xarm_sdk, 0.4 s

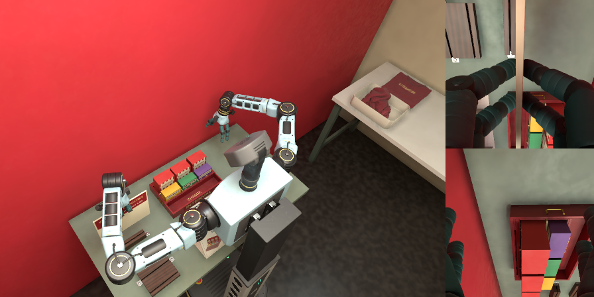R 521 -268 207, 0 22 -98, -100 0 0, 112, tips 19 -66 131, 19 66 131, -19 66 131, -19 -67 131. L 366 380 293, 1 0 -100, 100 1 1, 0, tips 18 6 130, 19 -7 130, -19 -7 131, -19 6 131. Base. Camera -325 562 1548, 43 -45 -78, -64 -76 9
right.set_servo_cartesian([521.0, -268.1, 206.6, 180.0, 12.6, -90.1])
right.set_gripper_position(850)
right.move_thumb(18.5, -65.8, 131.3)
right.move_index(18.6, 66.3, 131.1)
right.move_middle(-18.6, 66.2, 130.9)
right.move_ring(-18.6, -66.5, 131.2)
left.set_servo_cartesian([366.1, 379.6, 292.9, 179.6, 0.1, 90.3])
left.set_gripper_position(0)
left.move_thumb(18.5, 6.1, 129.6)
left.move_index(18.6, -6.9, 130.5)
left.move_middle(-18.6, -7.1, 130.5)
left.move_ring(-18.6, 5.9, 130.8)
base.move(0.0, 0.0, 0.0)

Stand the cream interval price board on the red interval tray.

right.set_servo_cartesian([521.8, -268.2, 206.1, 179.9, 12.7, -90.1])
right.move_index(18.6, 66.2, 130.7)
right.move_middle(-18.6, 66.5, 131.3)
right.move_ring(-18.6, -66.4, 131.2)
left.set_servo_cartesian([445.5, 317.5, 333.7, 179.8, -0.6, 90.3])
left.move_thumb(18.5, -20.9, 110.7)
left.move_index(18.6, 32.5, 94.9)
left.move_middle(-18.6, 33.3, 94.9)
left.move_ring(-18.6, -33.9, 94.9)
base.move(-0.2, -0.2, 0.0)
